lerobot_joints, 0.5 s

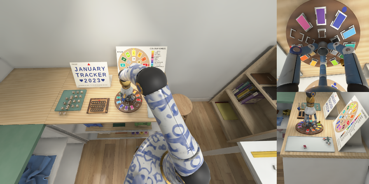R joints -55 47 -3 88 3 45 -20, 372 421 41, 0 -1 -100, 31 95 -1, 31, tips 0 -24 146, 21 11 146, -20 12 146. Torso joints 532. Base. Camera 6 179 745, 52 22 -82, 39 -92 0
{"j1.pos": -55.5, "j2.pos": 46.9, "j3.pos": -2.8, "j4.pos": 88.1, "j5.pos": 2.5, "j6.pos": 45.4, "j7.pos": -20.1, "grip.pos": 22, "thumb_x.pos": 0.0, "thumb_y.pos": -23.6, "thumb_z.pos": 146.2, "index_x.pos": 21.0, "index_y.pos": 11.0, "index_z.pos": 146.2, "middle_x.pos": -19.9, "middle_y.pos": 11.9, "middle_z.pos": 146.4, "t1.pos": 531.6, "forward.pos": 0.0, "left.pos": 0.0, "turn_left.pos": 0.0}

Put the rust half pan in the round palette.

{"j1.pos": -55.2, "j2.pos": 44.6, "j3.pos": -4.5, "j4.pos": 88.0, "j5.pos": 4.0, "j6.pos": 47.8, "j7.pos": -21.5, "grip.pos": 25, "thumb_x.pos": 0.0, "thumb_y.pos": -25.0, "thumb_z.pos": 146.3, "index_x.pos": 22.5, "index_y.pos": 12.3, "index_z.pos": 146.4, "middle_x.pos": -21.9, "middle_y.pos": 12.8, "middle_z.pos": 146.4, "t1.pos": 532.3, "forward.pos": 0.1, "left.pos": 0.3, "turn_left.pos": 0.0}
